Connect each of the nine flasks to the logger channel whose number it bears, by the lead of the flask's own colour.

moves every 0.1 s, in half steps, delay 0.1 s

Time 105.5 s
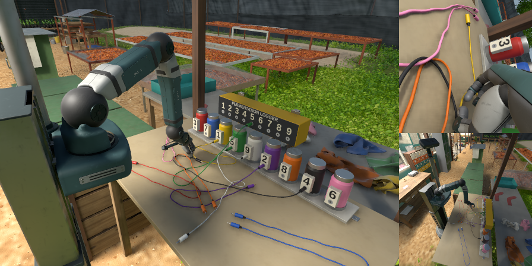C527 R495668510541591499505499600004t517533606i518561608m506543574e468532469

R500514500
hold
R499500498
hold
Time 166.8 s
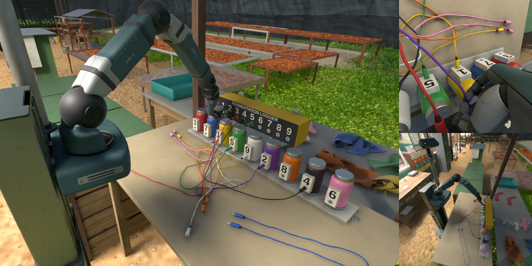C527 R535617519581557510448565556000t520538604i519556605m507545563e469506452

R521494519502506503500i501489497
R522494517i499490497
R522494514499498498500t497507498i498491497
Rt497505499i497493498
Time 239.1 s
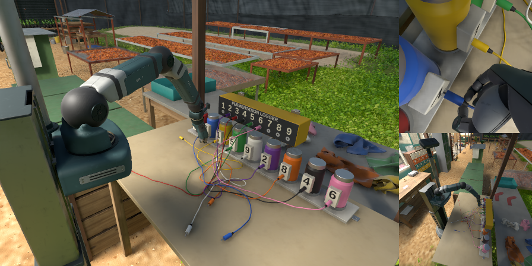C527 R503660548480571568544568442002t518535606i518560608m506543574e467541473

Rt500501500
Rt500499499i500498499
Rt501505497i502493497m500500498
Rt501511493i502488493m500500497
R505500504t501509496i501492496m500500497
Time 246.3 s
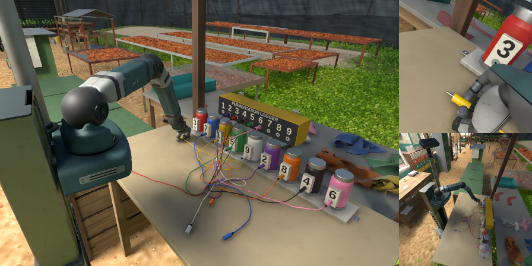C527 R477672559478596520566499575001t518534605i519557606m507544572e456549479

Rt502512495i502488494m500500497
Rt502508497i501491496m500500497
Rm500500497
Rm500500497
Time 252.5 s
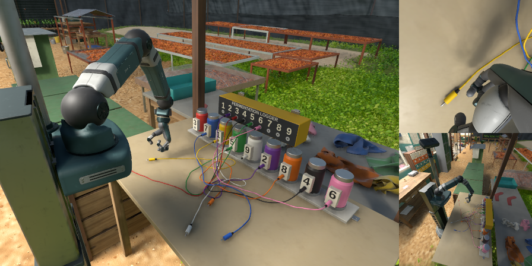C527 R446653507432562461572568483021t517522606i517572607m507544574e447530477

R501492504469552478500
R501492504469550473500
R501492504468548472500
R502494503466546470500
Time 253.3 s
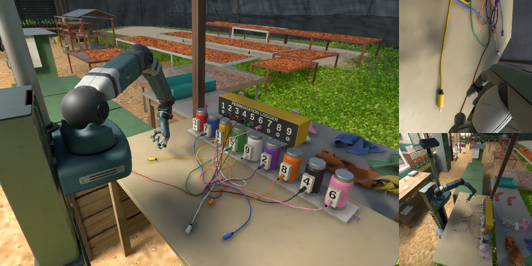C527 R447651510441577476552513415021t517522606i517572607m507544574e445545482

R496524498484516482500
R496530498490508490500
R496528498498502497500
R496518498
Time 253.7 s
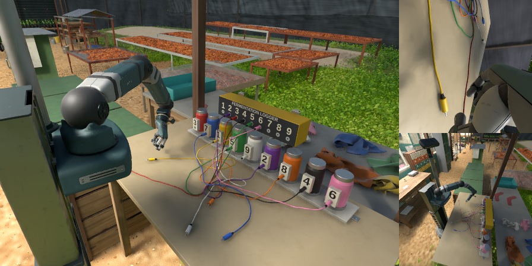C527 R446657509447581473543499410021t517522606i517572607m507544574e444553483

hold
hold
hold
R493520480500498500500t500505500i500495500
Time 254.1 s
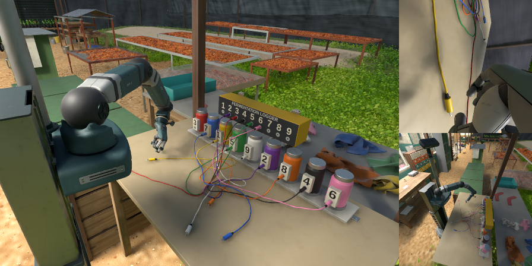C527 R445658509448581474544499410021t517522606i517572607m507544574e444554483

R485540462
R488544469500498500500i500495500
R494538487i500495500
R498532497t500501500i500495500
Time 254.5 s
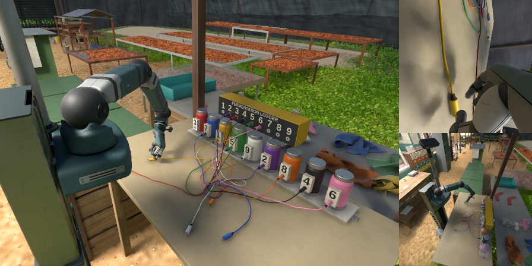C527 R443667503448581473545499411013t517527606i517566608m507544574e443557483

R500524500t500502500i500495500
R500514500t501503500i501495500
Rt501504500i501495500
Rt500504500i500495500
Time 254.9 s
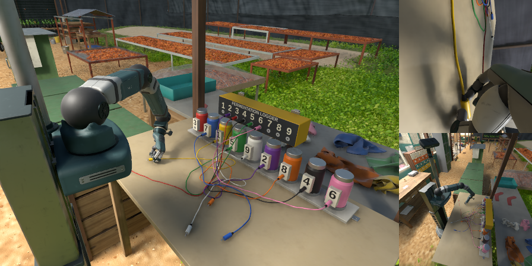C527 R443670503448581473545499411008t518530606i518560608m507544574e443560484

Rt500504500i500495500
Rt500499500i499500500
Rt501507496i501493496m500500499
Rt502515492i503486491m500500497
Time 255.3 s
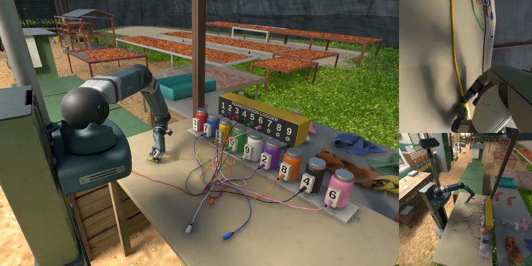C527 R443670504448581473545499411005t517531606i518558608m507544574e443560484

Rt502518490i503484489
R502500499t502515493i503486492m500500497
Rt502516491i503485490m500500497
Rt502515492m500500497
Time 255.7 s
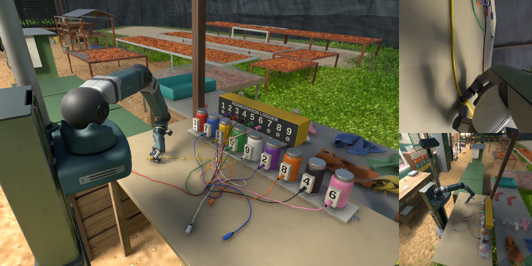C527 R443670503448581473545499411001t517534605i519557607m507544570e443560484

Rt502511494i503488493m500500497
Rt501506496i502491495m499498498
Rm499496496
hold
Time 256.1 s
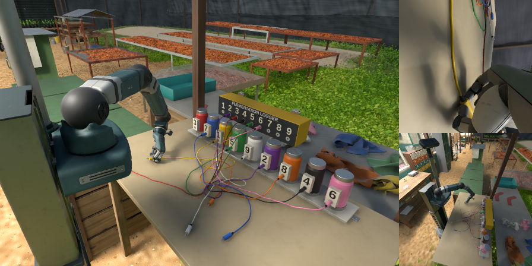C527 R443670503448581473545499411000t518534605i519557607m506542566e443560484

hold
hold
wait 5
R500486500
R503470500502498503500
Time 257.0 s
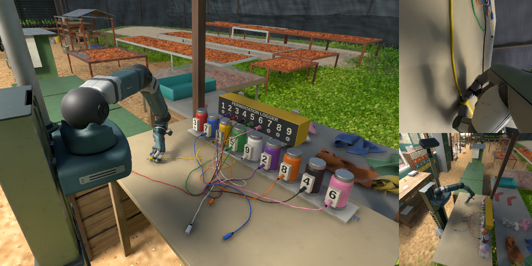C527 R443670503448581473545499411000t518534605i519557607m506540564e443560484

R512458506508492511500
R523458511513486522500
R533462516522478531500
R539468521527470538500
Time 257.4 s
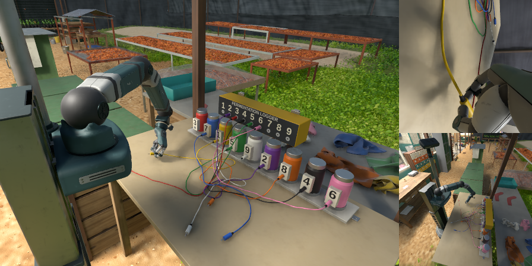C527 R445662505442578475549508413000t518534605i519557607m506540564e446551483

R541470523529464538500
R542470524533460536500
R542470524534458535500
R539468524533454533500
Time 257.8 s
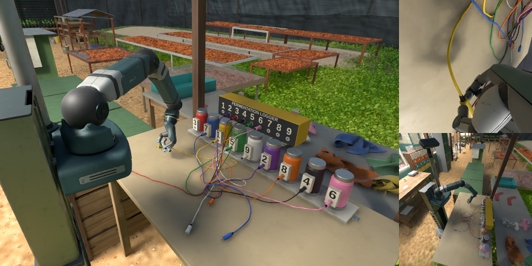C527 R455654510427563473563546438000t518534605i519557607m506540564e454542479

R536466523531452530500
R536464523531450527500
R536462519532448524500
R536462516532446521500
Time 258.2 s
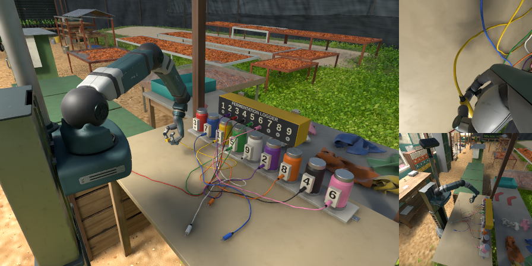C527 R463646515427555460566571477000t518534605i519557607m506540564e458537476

R535462515530446518500
R532462514529444516500
R533462511528442515500
R533462508526442513500
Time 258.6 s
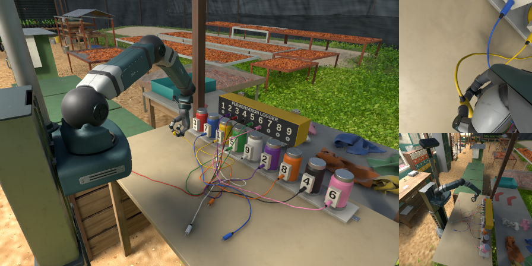C527 R470639517437556446558580516000t518534605i519557607m506540564e459532474

R535462507526442509500
R535462505525440507500
R536462502523440505500
R536464502524438503500
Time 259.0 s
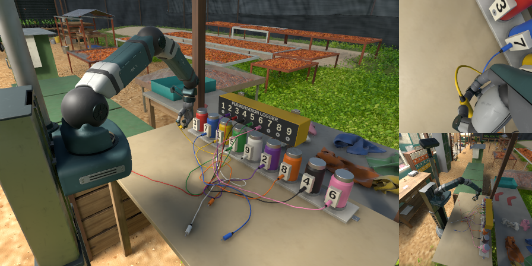C527 R479631519460564434536577553000t518534605i519557607m506540564e460525470

R536466499522438499500
R538466498520438498500
R541468495519438496500
R543470494517438493500
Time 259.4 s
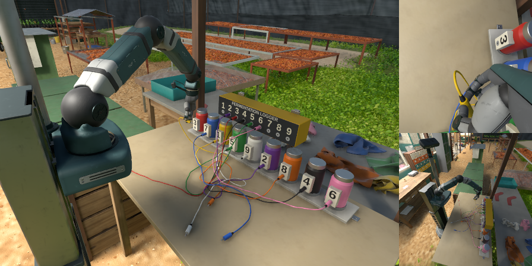C527 R489623519496577436501564577000t518534605i519557607m506540564e461515464

R545470495517438490500
R547470496516438488500
R548472495514438485500
R551474496513440484500
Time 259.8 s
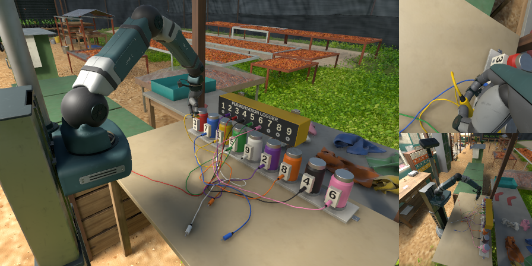C527 R501616518530583452468556577000t518534605i519557607m506540564e461507458

R554478496512442482500
R555482498509446481500
R555490505506452481500
R555500512504462482500
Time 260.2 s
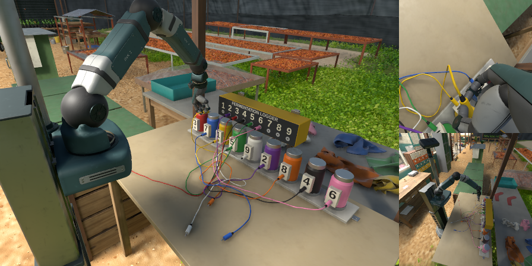C527 R512612519554580474448556565000t518534605i519557607m506540564e462504454

R547516518504478488500
R538526522501492494500
R528526519
R519520513
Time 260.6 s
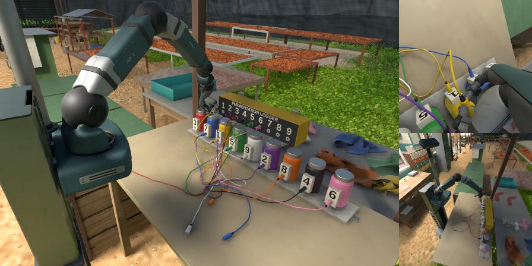C527 R523616524564576487442559556000t518534605i519557607m506540564e467510457

hold
R501502502
hold
hold
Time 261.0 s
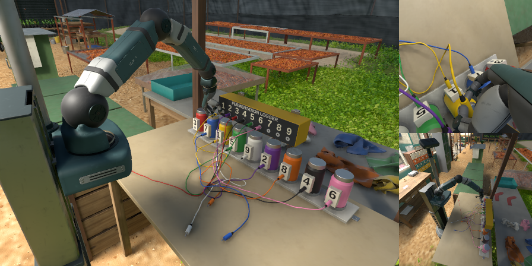C527 R525617525564575487442559556000t518534605i519557607m506540564e467512458

hold
R502498503503502498500
R507496507506504498500
R509496509
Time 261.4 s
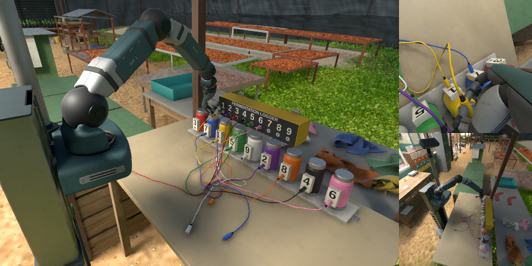C527 R526617526565575488443558558000t518534605i519557607m506540564e467512458

R509498509500502500500
R510500507
R509500506
R506500505
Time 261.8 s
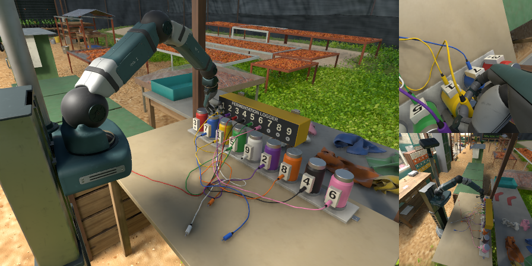C527 R527617527565575487444558558000t518534605i519557607m506540564e468514458

R506498505
hold
hold
hold
R506500505
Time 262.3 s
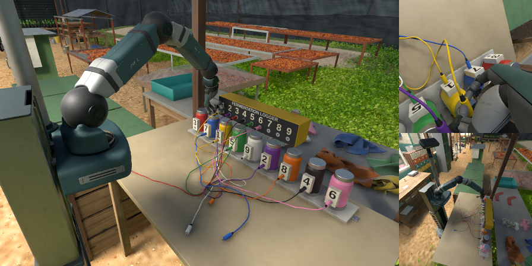C527 R528617528565575487444558558000t518534605i519558607m506540564e469515459

R510498507
R513498511
R514500510
R513498508500498500500
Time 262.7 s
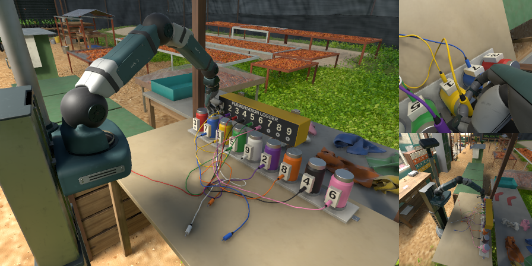C527 R529617529565575487443559558000t519535605i519558607m506540564e469516460

R514498510
R516498513500498500500
R515498511
R514498510500500500500
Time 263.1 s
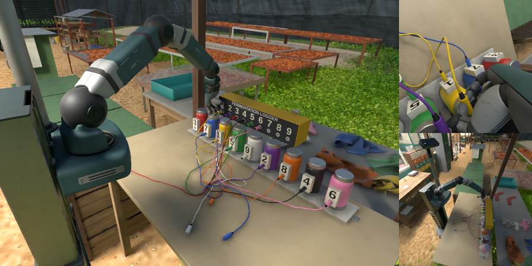C527 R530617530565575487443559557000t521535604i519558607m506540564e470517460

hold
hold
R505498504t499503499i501495498
R497498500t500499500i500499500
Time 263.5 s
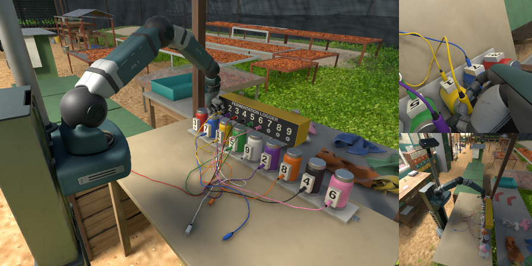C527 R530617530565575487442559556000t521535604i519558607m506540564e470517460

R496500498500500500500t500498500i500502500
Rt500496500i499503500
R497500495503504500500
R494500492506508498500
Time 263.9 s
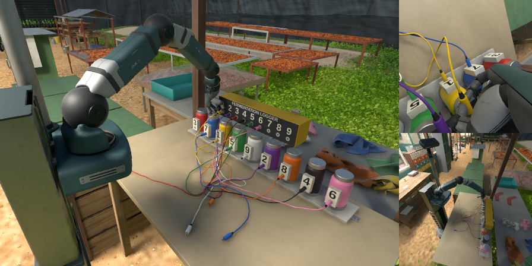C527 R530617529565575488443559557003t521533604i519561607m506540564e469516460

R495498493506506498500t500500499
Rt500501500
hold
Ri501500499
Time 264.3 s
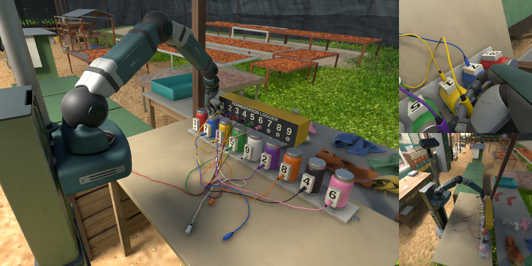C527 R529617528565575488445558561005t521532604i519562608m506540564e469514458

Rt497503502i500495500m500503510
R500500500m500503511
Rt497503501i499501500
Rt499499500i500499499
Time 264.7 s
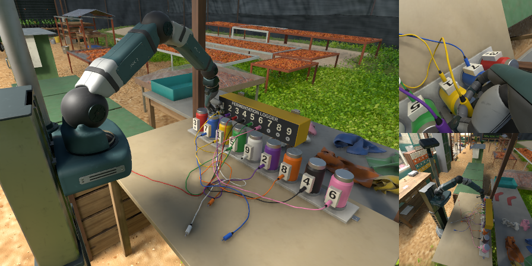C527 R529617528565575488445558561002t519534606i519559608m506542573e469514458

Rt500507496i501491495m500501499
Rt501515492i503483491m501500497
R500500500t502520488i504480487
R500500500m500500497
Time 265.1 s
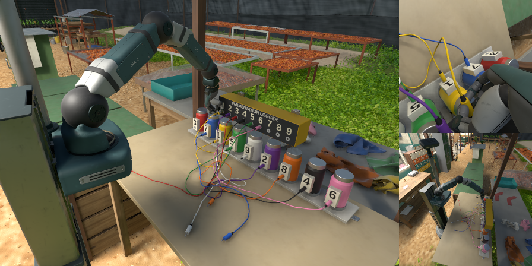C527 R529617528565575488445558561001t518535605i518558607m506543572e469514459

Rt503520488i505480487m500500497
Ri504480486m500500497
Rm500500497
R502498503m500500497
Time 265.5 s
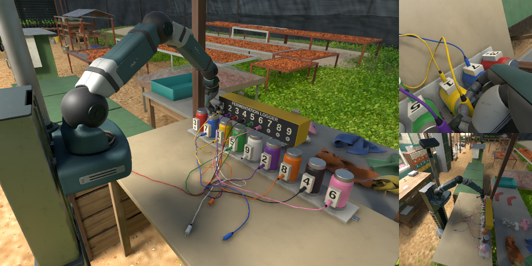C527 R529617528565575488445558561000t518536605i519558608m507543568e469514459

R506498505
R510498507498500501500m500500497
R511498509
R513498511
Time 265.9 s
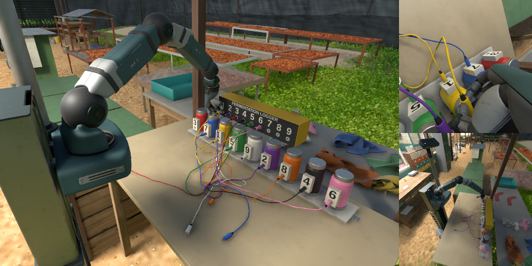C527 R529617529565575487445558560000t520537605i519558607m507543565e469516459

R515498511i504479486m500501498
R516496513500498500500
R518496512
hold
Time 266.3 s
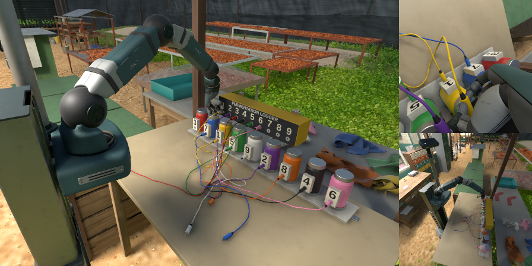C527 R530617530565575487444558559000t521537604i519558607m507544563e470517460

R513498508
hold
hold
R509498506t500510495i502489494
R505498504500500500500t500500501i500499500
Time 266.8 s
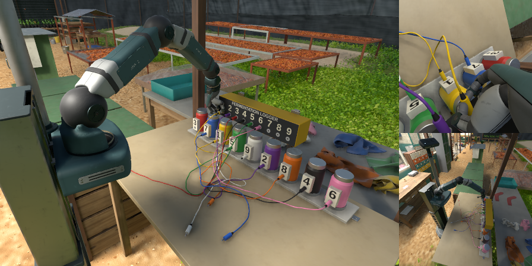C527 R530617530565575487444558559000t521537604i519558607m507544563e470517460

R502500503t500498500i499502500
R500502500t500496501i499503500
R496498501t498489500i499510499m500499503
R491490501t495483501i497517499m500499506
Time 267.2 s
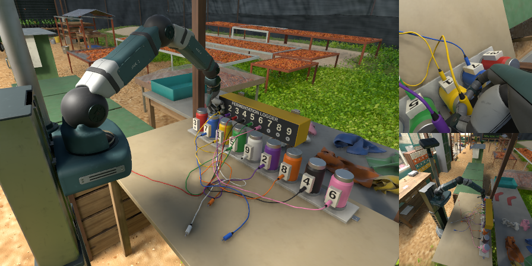C527 R530617530565575487444558559005t521533605i519562608m507544563e470516460

R484482502500498500500t496488502i497512500m500499507
R480476502500496500500t498494500i499505500m500500506
R476470500500496500500t499499500m500501505
R472464495m500501504
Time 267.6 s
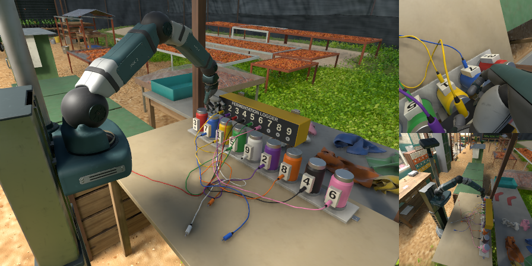C527 R527614531565575489443558558025t517519607i516575607m507543570e468514459

R472456485500498500500
R472452478
R478460476
R486472480
